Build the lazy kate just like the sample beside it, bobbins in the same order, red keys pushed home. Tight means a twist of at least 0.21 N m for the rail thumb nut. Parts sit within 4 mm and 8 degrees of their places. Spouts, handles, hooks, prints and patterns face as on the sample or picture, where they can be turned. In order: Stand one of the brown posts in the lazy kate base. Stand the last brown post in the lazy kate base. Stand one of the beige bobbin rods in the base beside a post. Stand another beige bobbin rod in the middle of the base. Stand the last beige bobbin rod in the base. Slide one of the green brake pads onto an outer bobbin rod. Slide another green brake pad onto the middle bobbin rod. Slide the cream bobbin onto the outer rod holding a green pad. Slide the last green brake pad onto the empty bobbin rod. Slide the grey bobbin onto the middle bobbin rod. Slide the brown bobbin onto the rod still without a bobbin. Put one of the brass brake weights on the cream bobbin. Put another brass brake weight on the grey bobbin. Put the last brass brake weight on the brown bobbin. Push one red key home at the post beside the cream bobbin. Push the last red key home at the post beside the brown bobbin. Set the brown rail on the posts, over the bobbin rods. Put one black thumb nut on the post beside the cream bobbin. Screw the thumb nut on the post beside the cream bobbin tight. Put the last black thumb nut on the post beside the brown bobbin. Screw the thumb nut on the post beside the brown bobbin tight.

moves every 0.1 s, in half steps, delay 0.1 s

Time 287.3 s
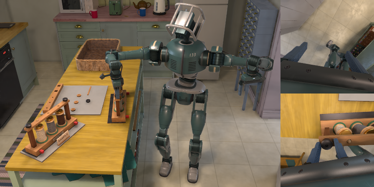C531 R455750654500600499470500595037e444713727 L660744646500600500402500479110e702721699

R500500500500392500500
R500500500500392500500e500496500
R500500500502392501500
R500500500500392500500
R500502500500392500500
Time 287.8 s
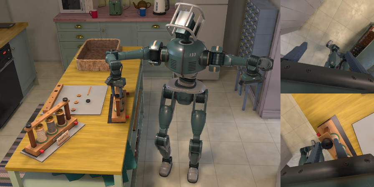C531 R455750654499600500403499523037e444713726 L660744646500600500402500479110e702721699

R500500500500390500500
R500498500500392500500
R500500500500392500500
R500500500500392500500e499494504
R500500500500392500500
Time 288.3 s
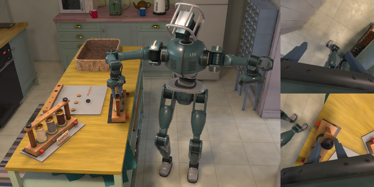C531 R455750654499600499439499421037e443714727 L660744646500600500402500479110e702721699

R500500500502392501500
R500500500502392501500
R500500500500392500500
R500500500500392500500
R500500500500392500500
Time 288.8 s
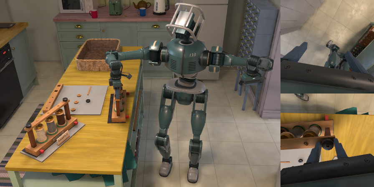C531 R455750654499600499527499404037e443714727 L660744646500600500402500479110e702721699

R500500500502392501500
R500500500502392501500e501492498
R501500498500396500482
R500500500500420500500
R499500502500450500500
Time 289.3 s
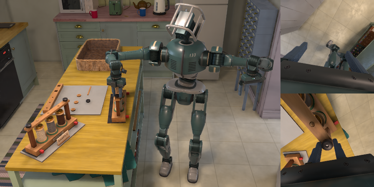C531 R455750654499600499596501471030e443714727 L660744646500600500402500479110e702721699

R500500500500476500500
R500500500
hold
R500500500502500501500
hold
R500500500500508500500
